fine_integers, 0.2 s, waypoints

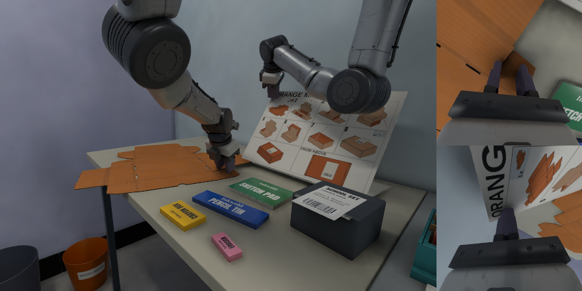R 406 -390 255, 25 -47 -85, -21 83 -52, 0. L 405 -134 26, 16 -38 -91, -99 -12 -12, 30. Base. Camera -85 368 260, 70 -67 -23, -69 -72 1
40573,-38997,25500,-3965,28237,-7664,0,40464,-13391,2592,21536,-19512,5663,3001,0,0,0

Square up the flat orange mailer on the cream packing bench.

40768,-36870,25302,-3972,28246,-7612,50,40494,-11972,4799,22235,-18896,5477,0,-3,-4,0
